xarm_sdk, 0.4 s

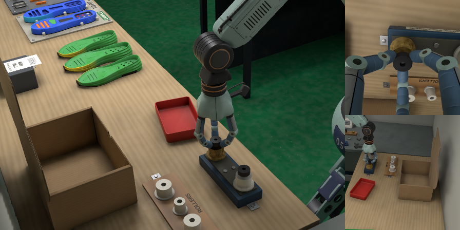R 461 -50 88, -1 0 -100, 43 90 0, 23, tips 0 -19 146, 17 11 146, -17 11 146. Camera 953 822 876, -33 -75 -57, -90 44 -7
arm.set_servo_cartesian([461.3, -50.4, 88.5, -179.7, -0.5, 154.8])
arm.set_gripper_position(139)
arm.move_thumb(0.0, -19.3, 146.1)
arm.move_index(16.6, 10.6, 146.2)
arm.move_middle(-17.0, 10.5, 145.8)

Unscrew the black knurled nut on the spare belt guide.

arm.set_servo_cartesian([461.3, -50.6, 88.5, -180.1, -0.5, 204.9])
arm.set_gripper_position(51)
arm.move_thumb(-1.0, -5.5, 139.3)
arm.move_index(-1.9, -1.0, 135.5)
arm.move_middle(0.1, 2.5, 137.6)
